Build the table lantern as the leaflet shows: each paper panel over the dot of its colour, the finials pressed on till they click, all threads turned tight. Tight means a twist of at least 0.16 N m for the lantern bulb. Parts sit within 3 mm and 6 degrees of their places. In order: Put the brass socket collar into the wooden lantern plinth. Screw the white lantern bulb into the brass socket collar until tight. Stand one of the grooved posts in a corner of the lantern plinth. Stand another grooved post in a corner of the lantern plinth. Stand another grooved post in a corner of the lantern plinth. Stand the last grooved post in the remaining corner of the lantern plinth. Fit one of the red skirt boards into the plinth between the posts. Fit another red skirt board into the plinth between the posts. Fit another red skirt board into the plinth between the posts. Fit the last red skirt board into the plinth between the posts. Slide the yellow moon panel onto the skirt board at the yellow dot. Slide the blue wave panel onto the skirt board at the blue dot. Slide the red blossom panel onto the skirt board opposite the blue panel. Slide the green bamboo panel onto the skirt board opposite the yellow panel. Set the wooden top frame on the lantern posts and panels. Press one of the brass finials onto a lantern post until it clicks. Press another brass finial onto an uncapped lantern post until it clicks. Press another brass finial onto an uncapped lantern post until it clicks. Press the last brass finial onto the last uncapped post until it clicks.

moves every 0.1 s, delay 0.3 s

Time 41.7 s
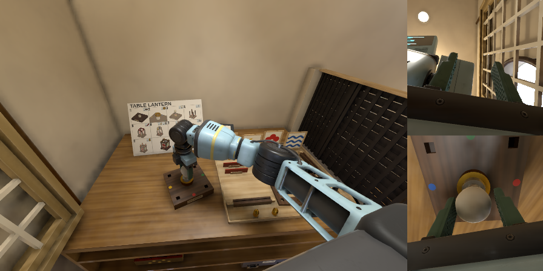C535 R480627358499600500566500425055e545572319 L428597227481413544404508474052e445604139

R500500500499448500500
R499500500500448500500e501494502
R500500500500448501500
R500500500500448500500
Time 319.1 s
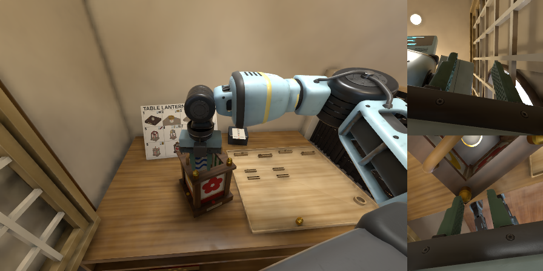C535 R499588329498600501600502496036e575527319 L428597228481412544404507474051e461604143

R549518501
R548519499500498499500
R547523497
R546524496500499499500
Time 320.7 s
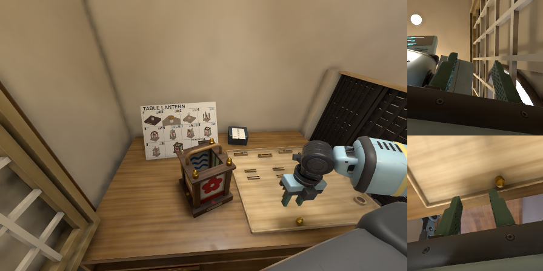C535 R576625320499600500600501506041e635551274 L428597228481412544404507474051e460604143

R509507494
hold
hold
hold
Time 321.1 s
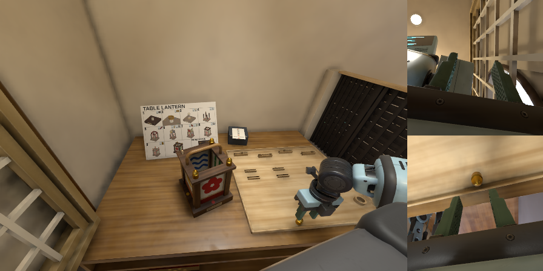C535 R587633313500600500600500508041e639552263 L428597228481412544404507474051e460604143

hold
R500504506
R500510511
R500516510
R500519507
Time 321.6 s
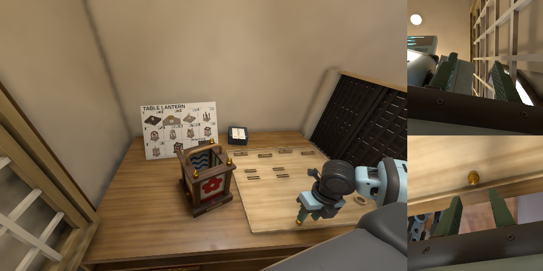C535 R588634313500600500600500508041e640552262 L428597228481412544404507474051e460604143

R500519504
R500516501
R500510500500500500500
hold
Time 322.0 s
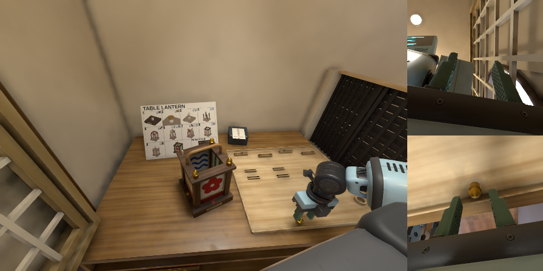C535 R588640317500600500600500508041e638552268 L428597228481412544404507474051e460604143

hold
R500499499500500500460
hold
R500500500
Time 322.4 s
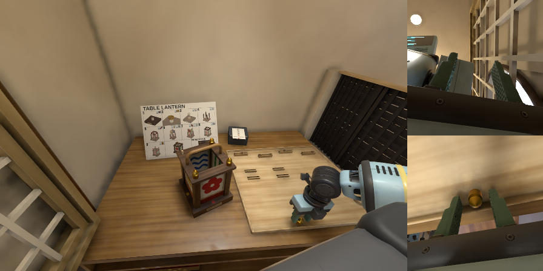C535 R588644317500600500600500508041e637553271 L428597228481412544404507474051e460604143

hold
hold
hold
hold
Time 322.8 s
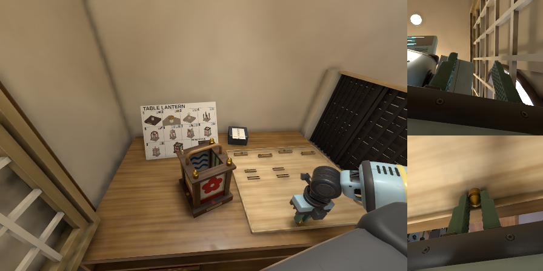C535 R588644317500600500600500508017e637553270 L428597228481412544404507474051e460604143

R499491500
R497480501
R488471506
R477466510500501500500
R468464513
R464463515500501500500
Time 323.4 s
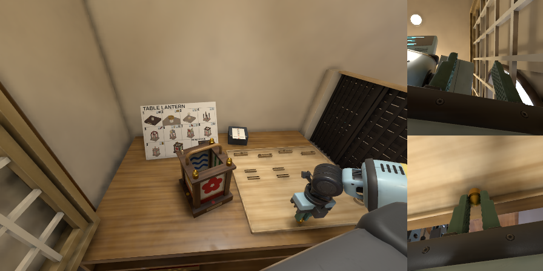C535 R587640317500600500600500508017e638552269 L428597228481412544404507474051e460604143

R462463516500502500500e483489533
R462463515e479485535
R462463516500501500500
R462465515
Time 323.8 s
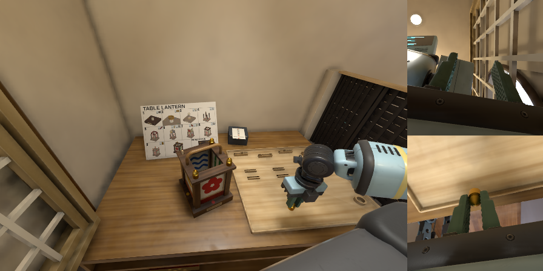C535 R575625322500600500600500506017e634551277 L428597228481412544404507474051e460604143

R462463515500501500500
R462463516500502500500
R461463516e470479528
R461464515500501501500e468477525
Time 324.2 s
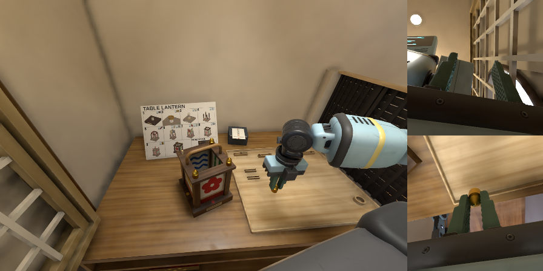C535 R559609329500600500600500505017e625545292 L428597228481412544404507474051e460604143

R460465515
R459466516501501500500
R457471517500502500500
R455474518
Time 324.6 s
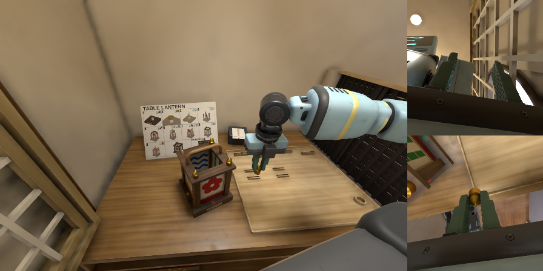C535 R542593335500600500600500502017e612536304 L428597228481412544404507474051e460604143

R454478519500502500500
R452483519e451487515
R450489520501501501500e449490512
R450495520501501501500e448495510
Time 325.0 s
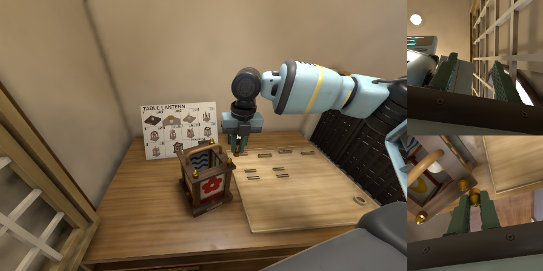C535 R524579343500600499600500501017e594528313 L428597228481412544404507474051e460604143

R451505519501502501500
R453518519
R457522518501501500500
R462524515501501500500
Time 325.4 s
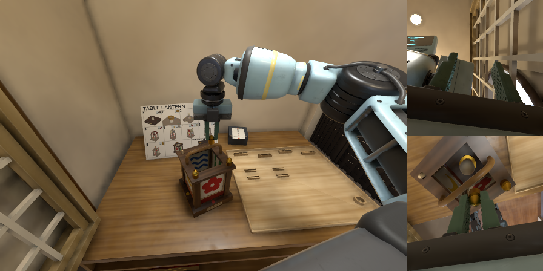C535 R502574351499600500600501498017e572524319 L428597228481412544404507474051e460604143

R471521511
R481516508501501501500
R491509505
hold
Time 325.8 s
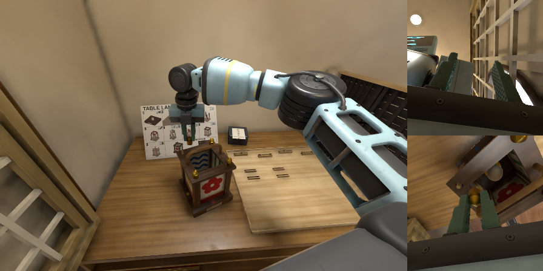C535 R484582359500600499600500496017e550530321 L428597228481412544404507474051e460604143

hold
hold
R500500500
hold
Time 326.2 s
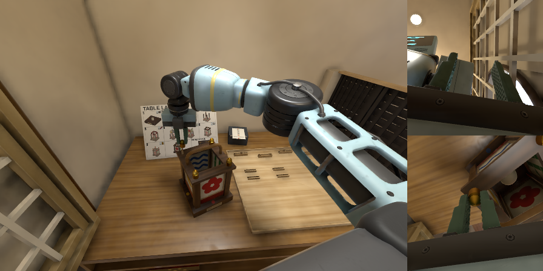C535 R478586361499600500600501495017e544533320 L428597228481412544404507474051e460604143

R500501499
R499502498
R499503497
R499504496
R499504497
R499504497
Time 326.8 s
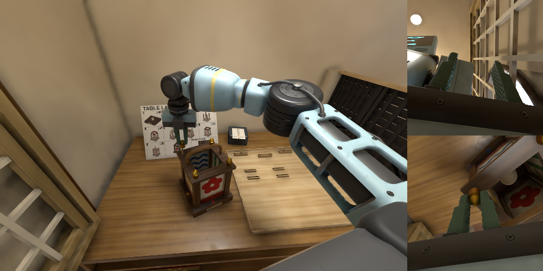C535 R478587361499600500600501495017e544533321 L428597228481412544404507474051e460604143

R499505497499500500500
R500505499
R500505500
R500505500
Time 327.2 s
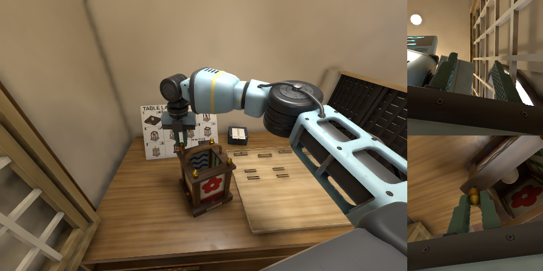C535 R478588359499600500600501495017e545534321 L428597228481412544404507474051e460604143

R500506500
R500505500
R500505500e499498500
R500505500
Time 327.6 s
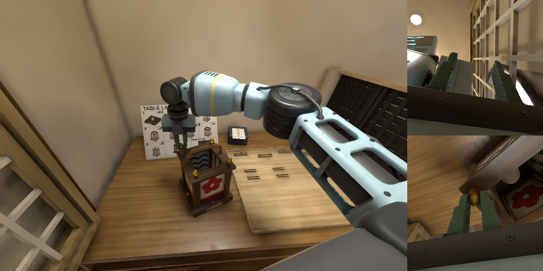C535 R478591359499600499600501495017e545535321 L428597228481412544404507474051e460604143

R499505500
R499506500
R500508500
R500511500
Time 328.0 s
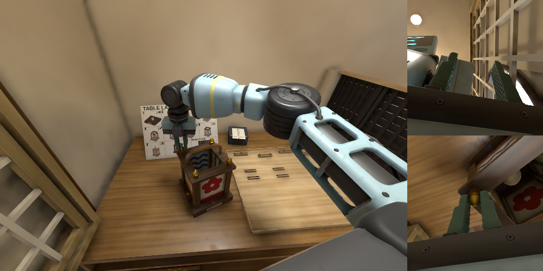C535 R478593359499600500600501495017e545535321 L428597228481412544404507474051e460604143

R500512500
hold
hold
R501506500
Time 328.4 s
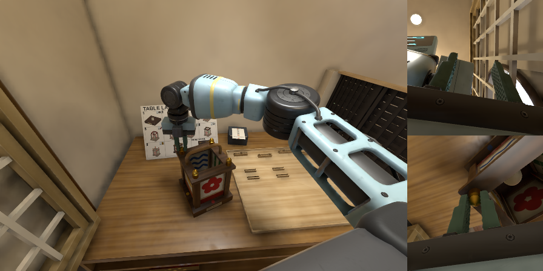C535 R477593359499600500600501495017e544536321 L428597228481412544404507474051e460604143

R501501500
R501500500
R501500500500500499515
hold
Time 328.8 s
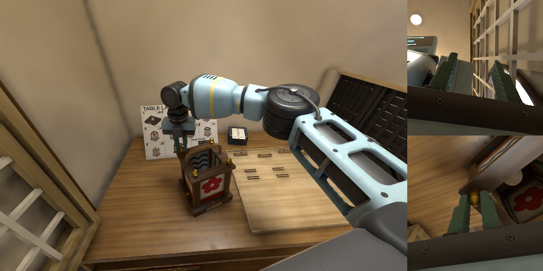C535 R477593359498600500600502495017e544536321 L428597228481412544404507474051e460604143

hold
hold
hold
hold
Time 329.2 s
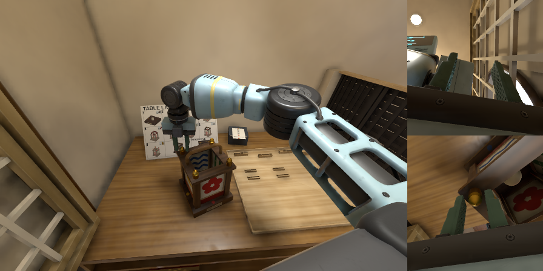C535 R478593359499600500600501495032e545535321 L428597228481412544404507474051e460604143

hold
R500491500
R502481499500500500516
R513473495
R527473490500500500531
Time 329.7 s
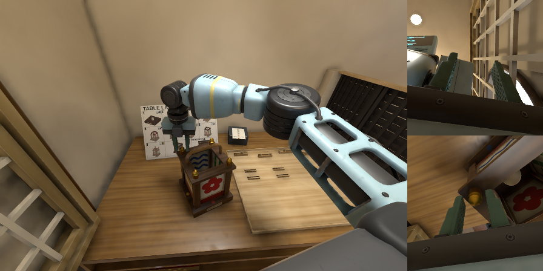C535 R478593359499600500600501495032e545535321 L428597228481412544404507474051e460604143

R539477485e546482499
R547485482499500500509
R551492481
R551497480
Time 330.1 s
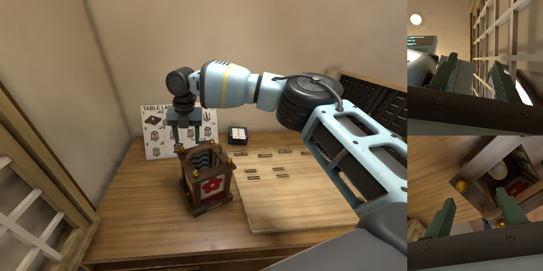C535 R485582356499600500600501495064e552530321 L428597228481412544404507474051e460604143

R551499480
R552499480e553499484
R552499480
R551498480
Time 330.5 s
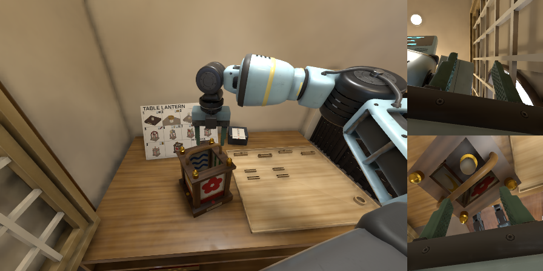C535 R507578347499600500600501495070e575527319 L428597228481412544404507474051e460604143

R549500481
R545499483
R536500486
R525500490
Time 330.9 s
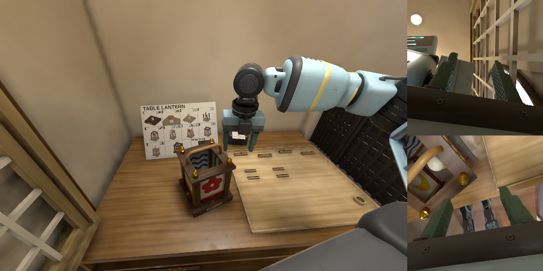C535 R528578339499600500600501495070e597528311 L428597228481412544404507474051e460604143

R512500495
hold
R500500500
hold
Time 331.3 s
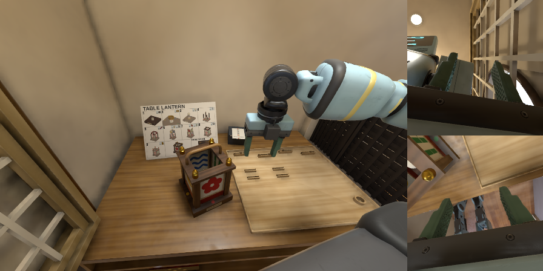C535 R542578333499600500600501495070e611531303 L428597228481412544404507474051e460604143

hold
hold
hold
hold
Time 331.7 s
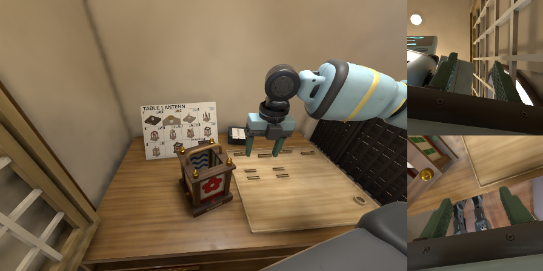C535 R542578333499600500600501495070e612531302 L428597228481412544404507474051e460604143

hold
hold
hold
hold
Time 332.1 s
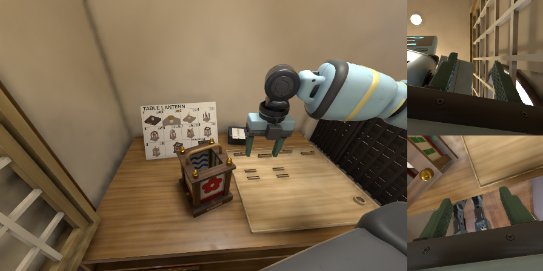C535 R542578333499600499600501495070e612531302 L428597228481412544404507474051e460604143

hold
hold
hold
hold
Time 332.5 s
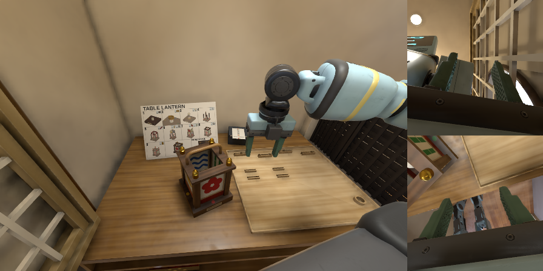C535 R542578333499600499600501495070e612531302 L428597228481412544404507474051e460604143

done
